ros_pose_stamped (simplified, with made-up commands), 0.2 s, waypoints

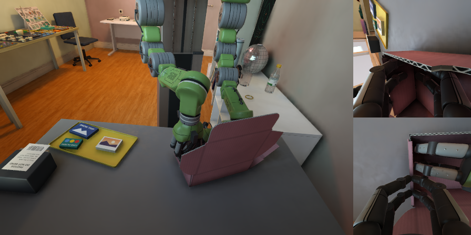R 584 -130 89, 0 0 -100, -12 99 0, 0, tips 18 -7 146, 18 6 146, -18 6 146, -18 -7 146. L 525 -109 29, 0 -79 -61, 3 61 -79, 22, tips 18 19 146, 18 -19 146, -18 -17 145, -18 15 145. Base. Camera 987 -275 541, -80 21 -57, 21 98 6
right_pose: {position: {x: 0.5836, y: -0.1303, z: 0.0891}, orientation: {x: -0.061, y: 0.998, z: 0.002, w: 0.001}}
right_gripper: {position: 0.0000}
right_thumb: {thumb_x: 0.0185, thumb_y: -0.0074, thumb_z: 0.1458}
right_index: {index_x: 0.0184, index_y: 0.0056, index_z: 0.1461}
right_middle: {middle_x: -0.0184, middle_y: 0.0061, middle_z: 0.1459}
right_ring: {ring_x: -0.0184, ring_y: -0.0067, ring_z: 0.1458}
left_pose: {position: {x: 0.5246, y: -0.1087, z: 0.0292}, orientation: {x: 0.014, y: 0.898, z: -0.440, w: 0.004}}
left_gripper: {position: 0.0222}
left_thumb: {thumb_x: 0.0182, thumb_y: 0.0187, thumb_z: 0.1464}
left_index: {index_x: 0.0184, index_y: -0.0195, index_z: 0.1465}
left_middle: {middle_x: -0.0184, middle_y: -0.0174, middle_z: 0.1455}
left_ring: {ring_x: -0.0184, ring_y: 0.0148, ring_z: 0.1454}
base: {forward: 0.0000, left: 0.0000, turn_left: 0.000}

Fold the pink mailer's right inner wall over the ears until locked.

right_pose: {position: {x: 0.5848, y: -0.1321, z: 0.0802}, orientation: {x: -0.062, y: 0.998, z: 0.000, w: 0.001}}
right_gripper: {position: 0.0004}
right_thumb: {thumb_x: 0.0185, thumb_y: -0.0054, thumb_z: 0.1449}
right_index: {index_x: 0.0184, index_y: -0.0006, index_z: 0.1445}
right_middle: {middle_x: -0.0184, middle_y: 0.0019, middle_z: 0.1442}
right_ring: {ring_x: -0.0184, ring_y: -0.0036, ring_z: 0.1441}
left_pose: {position: {x: 0.5208, y: -0.1090, z: 0.0185}, orientation: {x: 0.008, y: 0.904, z: -0.428, w: -0.009}}
left_gripper: {position: 0.0231}
left_thumb: {thumb_x: 0.0182, thumb_y: 0.0199, thumb_z: 0.1460}
left_index: {index_x: 0.0184, index_y: -0.0192, index_z: 0.1464}
left_middle: {middle_x: -0.0184, middle_y: -0.0254, middle_z: 0.1476}
left_ring: {ring_x: -0.0184, ring_y: 0.0432, ring_z: 0.1485}
base: {forward: 0.0001, left: 0.0000, turn_left: 0.000}
